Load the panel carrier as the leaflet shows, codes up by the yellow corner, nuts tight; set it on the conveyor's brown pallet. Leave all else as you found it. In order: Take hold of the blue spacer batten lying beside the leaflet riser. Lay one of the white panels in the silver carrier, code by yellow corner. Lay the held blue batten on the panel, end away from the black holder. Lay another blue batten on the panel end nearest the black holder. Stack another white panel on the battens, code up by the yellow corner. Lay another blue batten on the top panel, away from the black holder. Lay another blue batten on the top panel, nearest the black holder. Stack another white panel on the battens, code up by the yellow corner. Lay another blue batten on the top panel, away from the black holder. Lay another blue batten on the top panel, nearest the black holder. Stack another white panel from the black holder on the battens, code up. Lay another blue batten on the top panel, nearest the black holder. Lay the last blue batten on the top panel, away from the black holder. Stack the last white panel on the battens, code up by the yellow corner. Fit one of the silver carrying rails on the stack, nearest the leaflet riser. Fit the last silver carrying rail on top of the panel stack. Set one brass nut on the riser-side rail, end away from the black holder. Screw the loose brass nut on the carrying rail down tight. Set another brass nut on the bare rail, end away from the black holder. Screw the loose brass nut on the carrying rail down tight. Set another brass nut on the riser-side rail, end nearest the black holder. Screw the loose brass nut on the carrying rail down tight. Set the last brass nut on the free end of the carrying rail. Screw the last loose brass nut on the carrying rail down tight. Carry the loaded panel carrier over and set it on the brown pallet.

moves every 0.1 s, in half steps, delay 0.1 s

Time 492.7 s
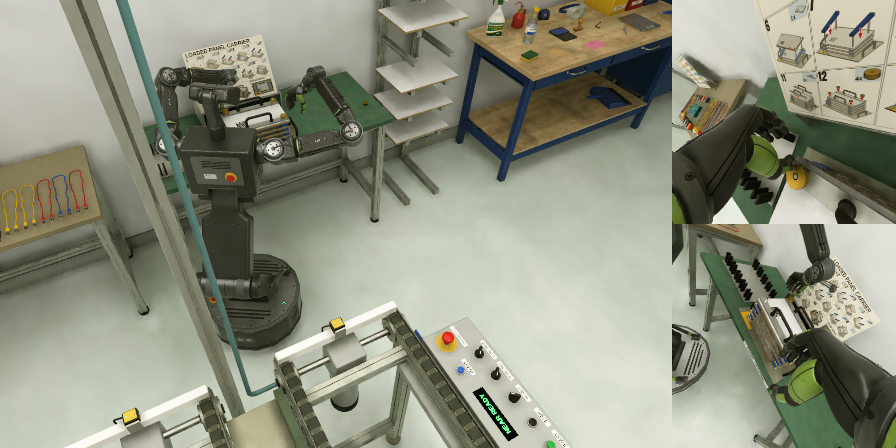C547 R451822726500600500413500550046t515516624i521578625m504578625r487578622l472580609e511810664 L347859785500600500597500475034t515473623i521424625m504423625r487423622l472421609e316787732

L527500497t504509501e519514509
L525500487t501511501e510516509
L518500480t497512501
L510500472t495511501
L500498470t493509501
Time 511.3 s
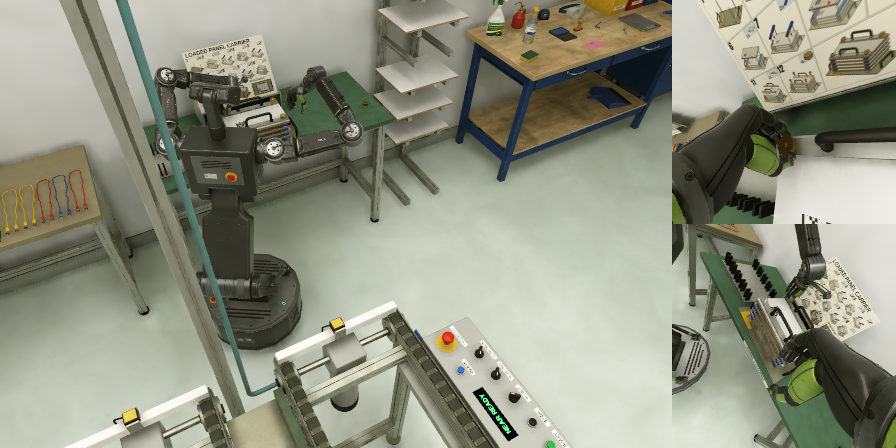C547 R451822726500600500413500550046t515516624i521578625m504578625r487578622l472580609e511810663 L358860780500600500578500438019t515469624i521433626m504437625r487441621l472439610e312787732

Lt504468485i499522492m500512495
Lt505464482i499524491m501513494
Lt504467485i499522492m501512495
L497496499500508500500t505462481i498526490m501513494
L498498501500546500500t505460479i498527489m500514494e464492487
L497498499500582500500
L497496499502562499500m501514494
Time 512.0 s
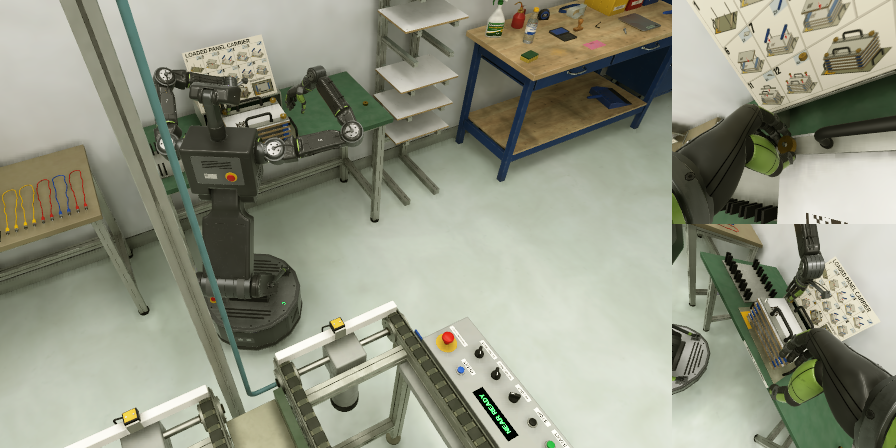C547 R451822726500600500413500550046t515516624i521578625m504578625r487578622l472580609e511810664 L358860780500600500563500422019t515469624i523433626m503437625r487441621l472439610e304786729

L497496499502524499500
Lt504464482i496525490m502511495
Lt505460479i496527489m501512495
L500496500499508498500
L497498499499546498500m501513494e458504487
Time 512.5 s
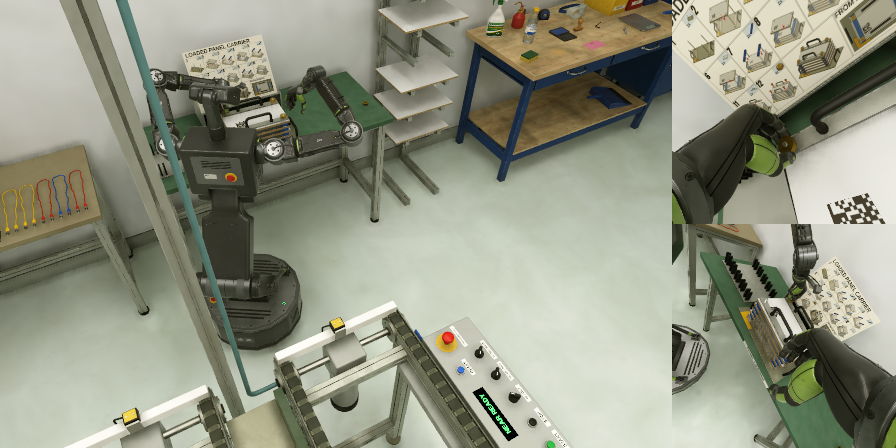C547 R451822726500600500413500550046t515516624i521578625m504578625r487578622l472580609e511810664 L357860780500600500546501411018t515469624i520433625m503437625r487441621l472439610e301786729

L495498498500580500500
L497496497500562500500
L499496498502526499500t500461480m502510496
hold
Lt496461480i502529489
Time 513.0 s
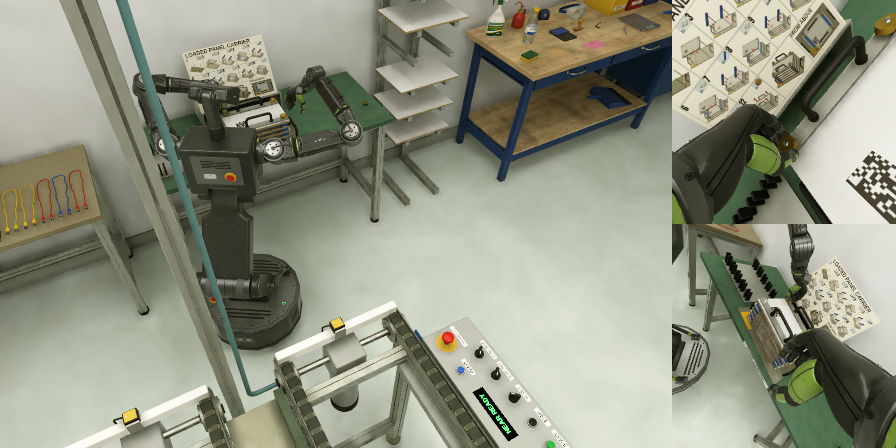C547 R450822726500600500413500550046t515516624i521578625m504578625r487578622l472580609e511810664 L357860780500600501506501400017t522468624i518432626m503440625r487441621l472439610e290788725

L502496499499506498500
L500498500497540499500t495462479i501529488
L499498498500576500500e445520477
L497496499502566499500
L497496499t499462480i492523490m502514493
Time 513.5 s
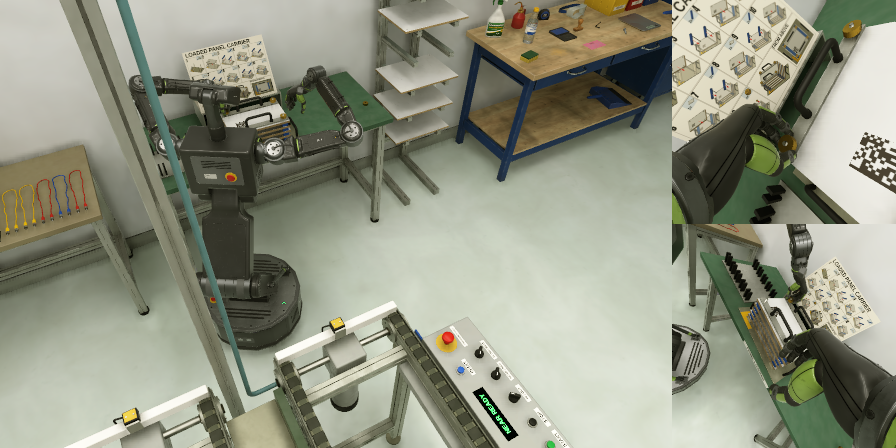C547 R451822726500600500413500550046t515516624i521578625m504578625r487578622l472580609e511810663 L357860780500600500471500404015t518467623i529436625m503438626r487441621l472439610e282791722

L498496501500506500500
hold
Lt499463481i492525490
L497496499499502498500
L497496499499522498500
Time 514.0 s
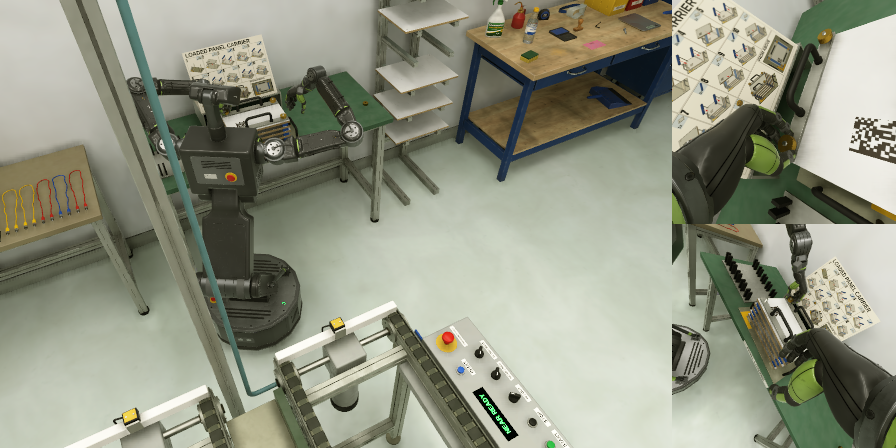C547 R451822726500600500413500550046t515516624i521578625m504578625r487578622l472580609e511810663 L357860780500600501465501406018t517468623i523434626m503436626r487441621l472439610e282792722

L493498499498548501500
L493498499498564501500
L493498499500552500500
L491496499502524499500
L493496499500506500500t494463481
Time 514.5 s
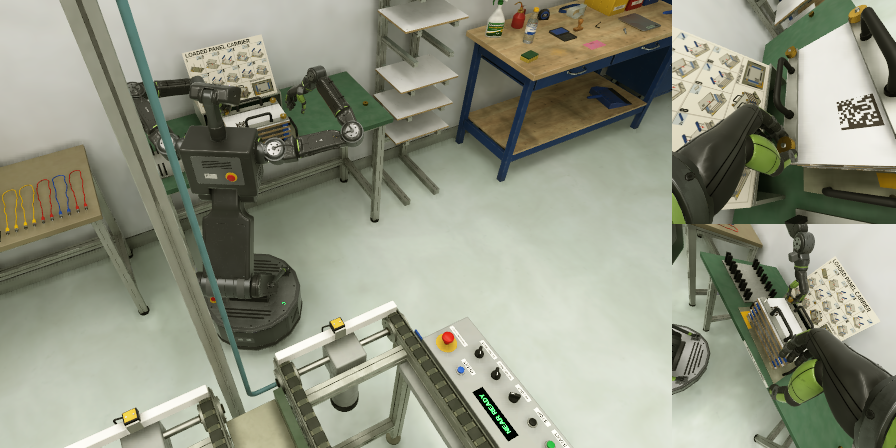C547 R451822726500600500413500550046t515516624i521578625m504578625r487578622l472580609e511810663 L357860780500600501431501428018t521468623i516433625m504436626r487441621l472439610e277798721

hold
hold
L495498498498518501500t492463481i504528489
L495498498498548501500e489556511
L497498499498568501500t491463481i500526489m501517493e496582521
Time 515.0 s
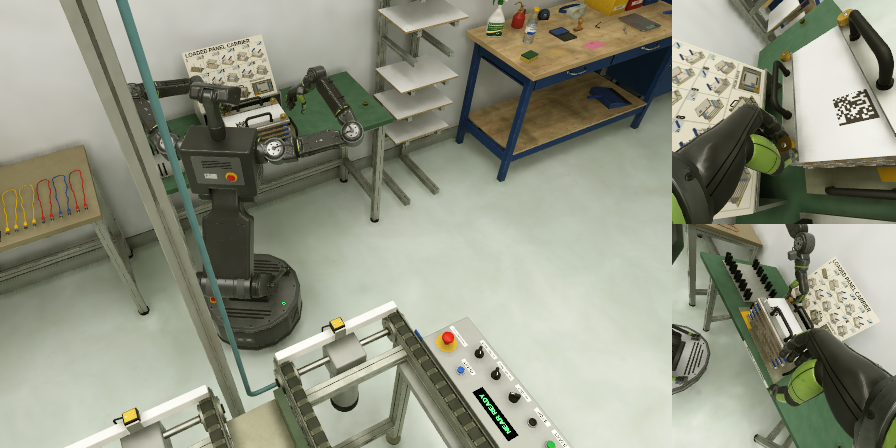C547 R451822726500600500413500550046t515516624i521578625m504578625r487578622l472580609e511810663 L357860780500600501423500436016t520467623i526437625m504435626r487441621l472439610e276803722

L496498502500556500500i492513494m501520491e504566520
L497498503499528498500
Lm502522490
hold
Lt496466483m503521490
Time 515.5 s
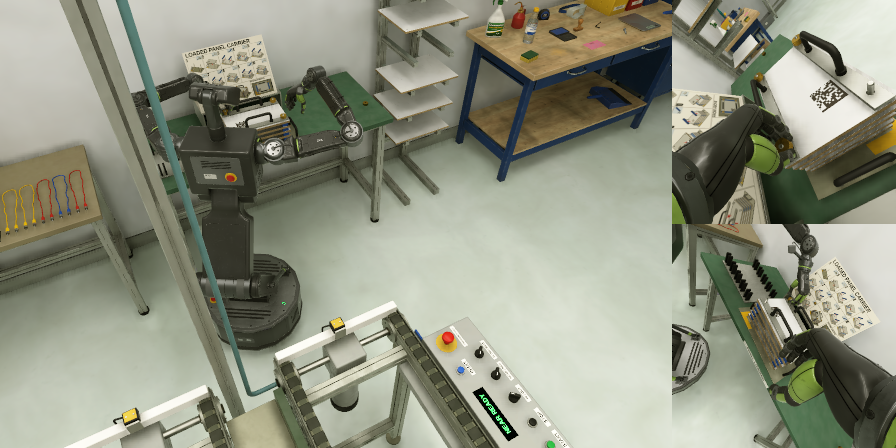C547 R451822725500600501413500550046t515516624i521578625m504578625r487578622l472580609e511809663 L358860779501600500407501463014t517466623i523441624m502433626r487441621l472439610e276812724

Lt496483493i498507497m502511496
Lt500501500i501500500m501500500
Lt500502500i500498500m500498500r500497500l500497500
Lt500504500i500496500m500496500r500495500l500495500
Lt497512500i499488500m500489499r500489500l501488500
Lt495515500i499483501m501491499r500485500l500485500
